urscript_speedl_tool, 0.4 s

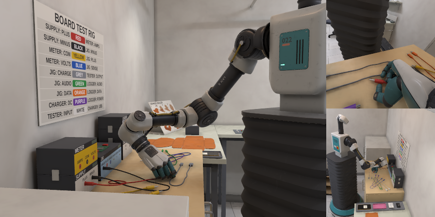R 17 331 975, 36 90 25, 58 -1 -82, 11, tips 18 29 106, 18 65 108, 6 43 74, -10 40 66, -21 39 59. Base. Camera 1198, 0 8 100, 100 1 0

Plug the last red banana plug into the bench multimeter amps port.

speedl(in_tool([-0.006, -0.034, 0.003, 0.06, -0.01, -0.12]), a=5)
rq_move(228)
set_thumb([-0.002, 0.003, 0.000])
set_index([0.000, 0.000, 0.000])
set_middle([0.000, 0.000, 0.000])
set_ring([0.000, 0.000, 0.000])
set_little([0.000, 0.000, 0.000])
set_base([0.000, 0.000, 0.000])
